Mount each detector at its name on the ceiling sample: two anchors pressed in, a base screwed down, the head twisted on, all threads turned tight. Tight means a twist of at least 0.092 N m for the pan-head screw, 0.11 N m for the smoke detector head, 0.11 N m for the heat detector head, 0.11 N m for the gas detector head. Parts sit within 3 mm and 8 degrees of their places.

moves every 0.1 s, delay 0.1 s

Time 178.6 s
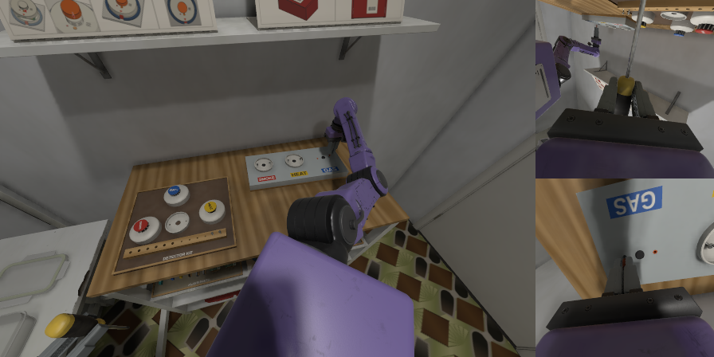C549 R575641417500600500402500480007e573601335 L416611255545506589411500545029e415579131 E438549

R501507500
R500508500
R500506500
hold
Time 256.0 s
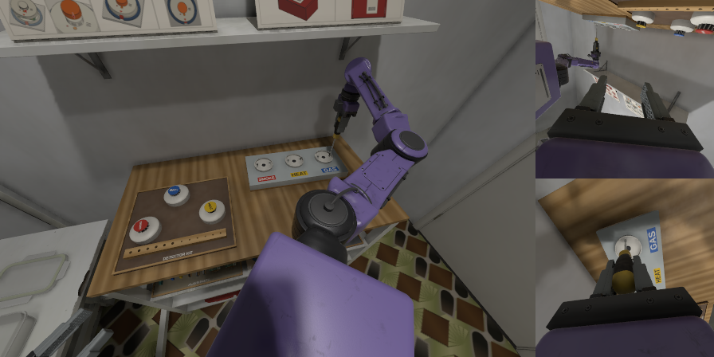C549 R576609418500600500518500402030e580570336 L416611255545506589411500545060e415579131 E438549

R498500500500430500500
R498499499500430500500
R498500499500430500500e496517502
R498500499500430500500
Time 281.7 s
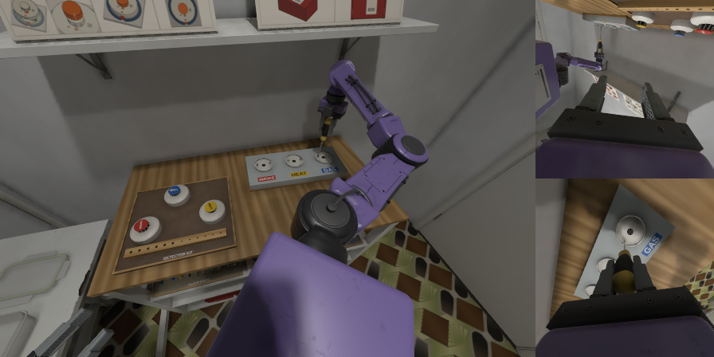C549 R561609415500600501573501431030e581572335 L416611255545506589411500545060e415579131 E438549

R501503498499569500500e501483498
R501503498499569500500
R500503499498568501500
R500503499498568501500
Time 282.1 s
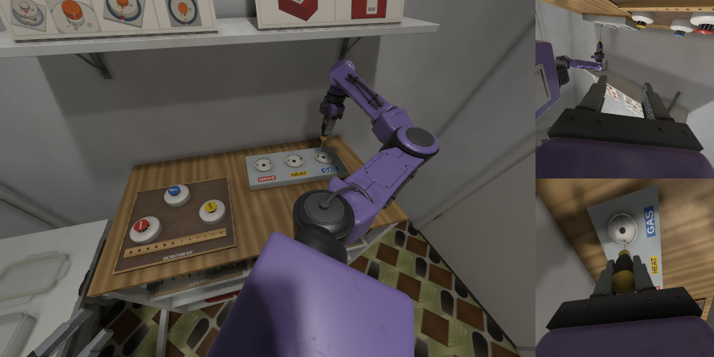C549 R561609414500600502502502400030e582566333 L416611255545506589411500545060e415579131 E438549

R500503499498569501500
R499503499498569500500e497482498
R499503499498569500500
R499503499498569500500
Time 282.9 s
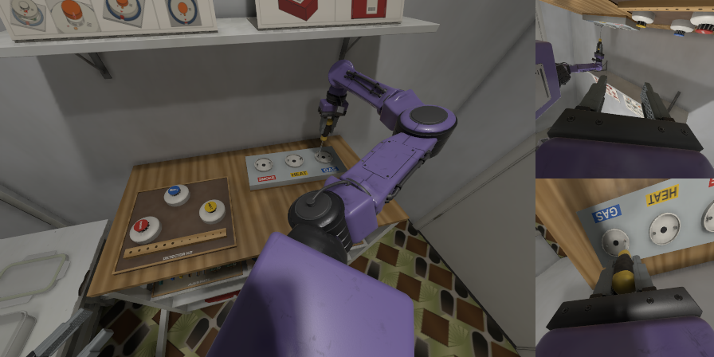C549 R561609414500600501400500498030e580552332 L416611255545506589411500545060e415579131 E438549

R498503501498568500500e488480504
R499503501499569501500
R499503500499569501500
R499503501499569501500
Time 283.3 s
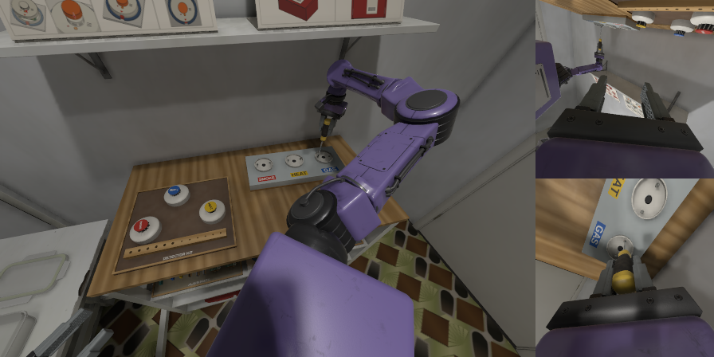C549 R561609414500600501428500569030e577545332 L416611255545506589411500545060e415579131 E438549

R499503501499565500500
R499503501499547500500e489488504
R499503500499526500500
hold
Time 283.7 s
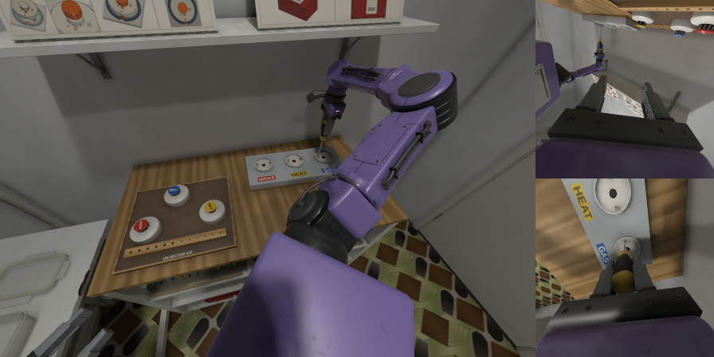C549 R560609414500600501493499600030e572538332 L416611255545506589411500545060e415579131 E438549

R500503500
hold
hold
R499500500499494500500
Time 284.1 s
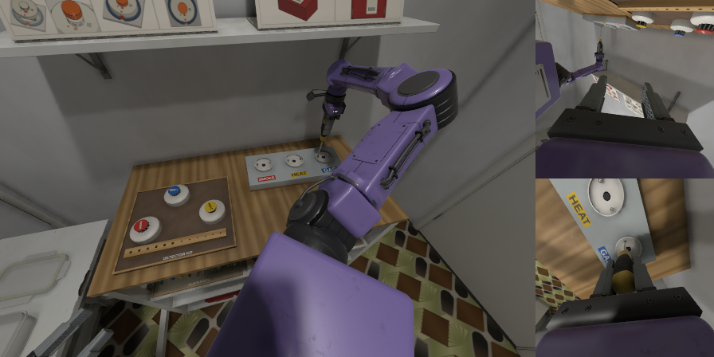C549 R560609414500600501501499600030e571538332 L416611255545506589411500545060e415579131 E438549

R500498500499486500500
R500497499499467500500
R500497499499449500500
R500498498500436500500
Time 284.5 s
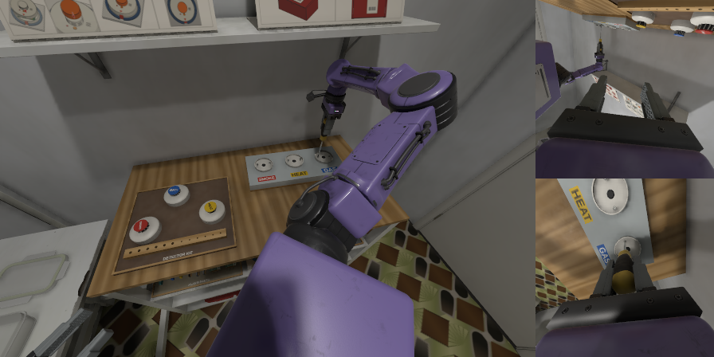C549 R560609414500600500487500599030e572539332 L416611255545506589411501545060e415579130 E438549

R501499498500432500500
R501500498500431500500e514525499
R501500499500430500500
R501500500500430500500
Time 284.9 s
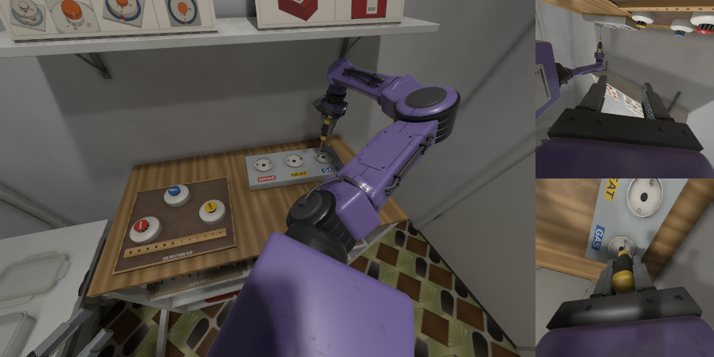C549 R561608414500600500422500563030e577545332 L416611255545506589411500545060e415579131 E438549

R501500500499430500500
R501500500500430500500
R501500500500430500500
R501500500500429500500e505524503
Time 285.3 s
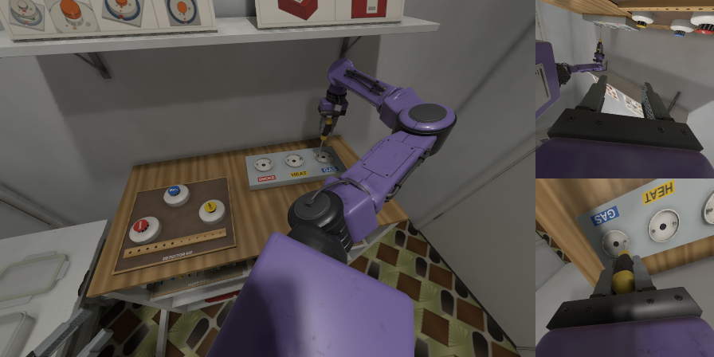C549 R561608414500600500401500487030e580553332 L416611255545506589411500545060e415579131 E438549

R501500500500429500500
R501500500500430500500
R501500500500430500500
R499499501500430500500
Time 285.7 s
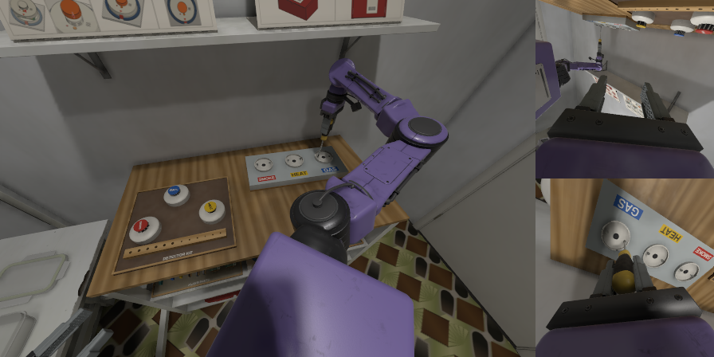C549 R561608414500600500442500419030e581561332 L416611255545506589411500545060e415579130 E438549

R499499501500430500500
R499500501500430500500
R499500501500430500500e498522505
R499500501500429500500
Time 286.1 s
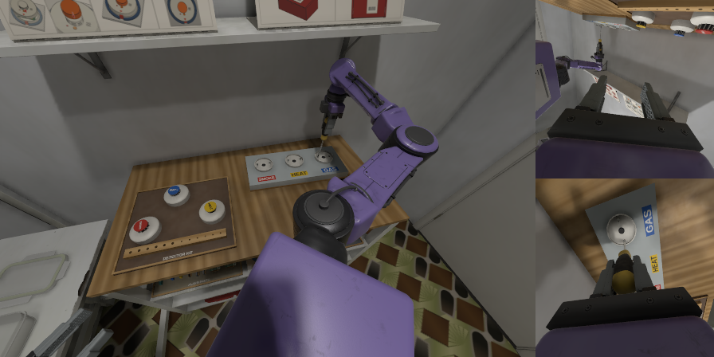C549 R561608414500600500519500402030e581567334 L416611255545506589411500545060e415579131 E438549

R499500501500430500500
R499500500500430500500
R499500500500430500500
R499499500500430500500
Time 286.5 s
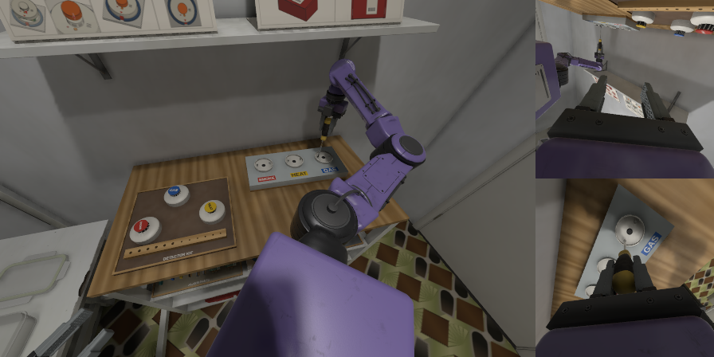C549 R561609415500600500584500446030e580574335 L416612255545506589411500545060e415579131 E438549

R499500500500433500500
R499502500500452500500
R499504500500478500500
R500504499500514500500
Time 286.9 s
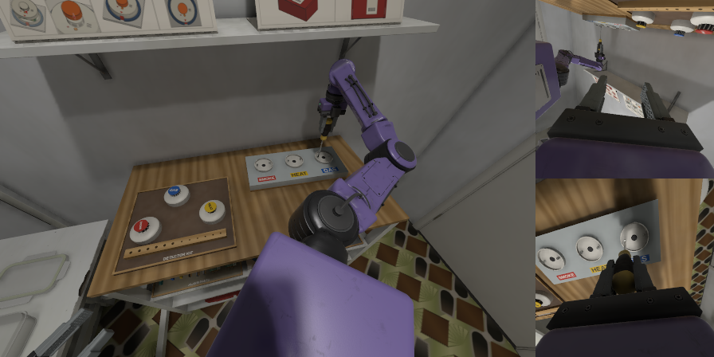C549 R561609415500600500598500519030e579579336 L416612255545506589411500545060e415579131 E438549

R501503499499542500500
R502503499499561501500e504489497
R502503500499564501500
R501503500499548500500
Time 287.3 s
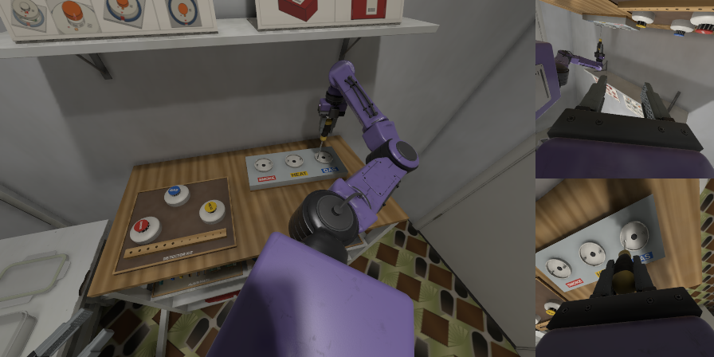C549 R561609415500600501599500489030e580577336 L416612255545506589411500545060e415579131 E438549

hold
hold
hold
hold
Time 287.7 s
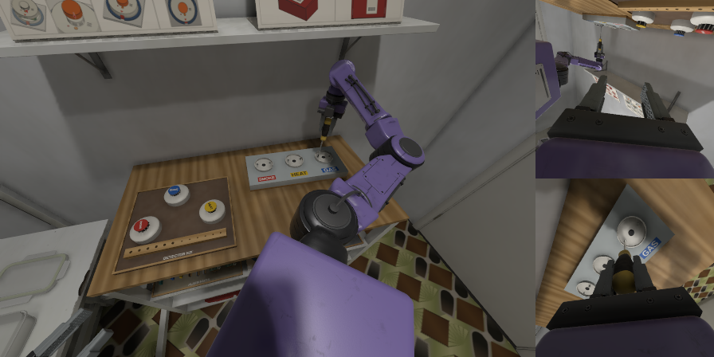C549 R561609415500600501587501450030e581574335 L416611255545506589411500545060e415579131 E438549

R501503500499501500500
R501503500499512500500
R501503499499532500500
R501503499499551500500
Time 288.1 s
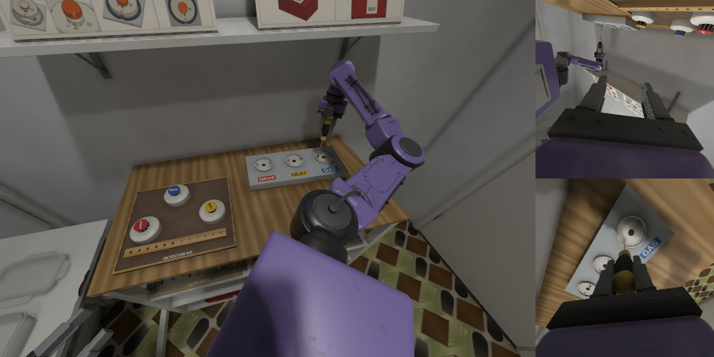C549 R561609415500600501585501448030e581574335 L416611255545506589411500545060e415579131 E438549

R501503499499563500500
R501503499498566500500
R501503499498567501500e501483497
R500503499498567500500
